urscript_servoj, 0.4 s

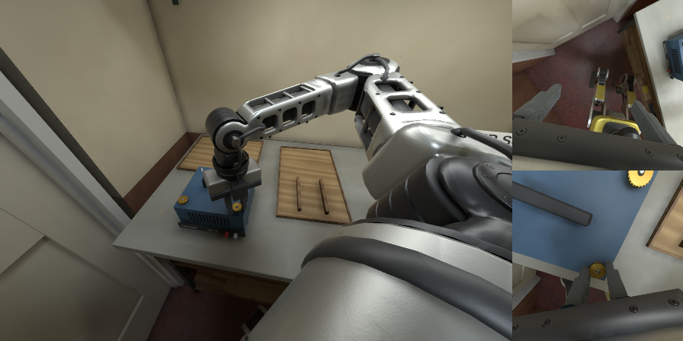R joints 100 57 -105 131 -90 82 91, 325 -196 101, 0 0 -100, -30 -95 0, 25. L joints 155 50 -111 116 -41 100 -117, 282 192 366, 0 0 -100, 0 -100 0, 110. Torso joints 351. Base. Head -42 42. Camera 102 -57 451, 55 -50 -67, -67 -74 0
servoj([1.7472, 1.0034, -1.8274, 2.2945, -1.5683, 1.4298, 1.5872]) # right
rq_move(198) # right
servoj([2.7028, 0.8663, -1.9411, 2.0296, -0.7158, 1.7509, -2.0370]) # left
rq_move(0) # left
set_torso([0.351])
set_base([0.000, 0.000, 0.0000])
set_head([-0.7408, 0.7300])

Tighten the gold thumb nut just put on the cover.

servoj([1.7522, 0.9999, -1.8323, 2.2921, -1.5692, 1.4301, 1.8715]) # right
rq_move(228) # right
set_base([0.000, 0.000, 0.0003])
